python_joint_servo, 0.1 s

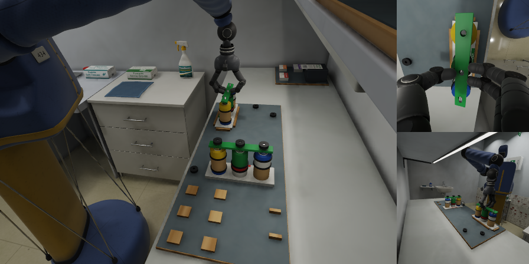R joints 105 10 -115 86 -69 16 11, 813 60 142, -1 -1 -100, -91 42 0, 21, tips 0 -24 159, 15 19 159, -15 19 159. Torso joints 703. Camera 561 -896 600, 9 82 -56, 98 -16 -8
arm.servo_j([1.833, 0.171, -2.002, 1.509, -1.209, 0.281, 0.197])
arm.gripper.move(0.021)
arm.move_thumb(0.000, -0.024, 0.159)
arm.move_index(0.015, 0.019, 0.159)
arm.move_middle(-0.015, 0.019, 0.159)
torso.move(0.703)

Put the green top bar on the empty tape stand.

arm.servo_j([1.829, 0.173, -2.003, 1.514, -1.206, 0.274, 0.200])
arm.gripper.move(0.006)
arm.move_thumb(0.000, -0.020, 0.157)
arm.move_index(0.015, 0.017, 0.159)
arm.move_middle(-0.015, 0.017, 0.159)
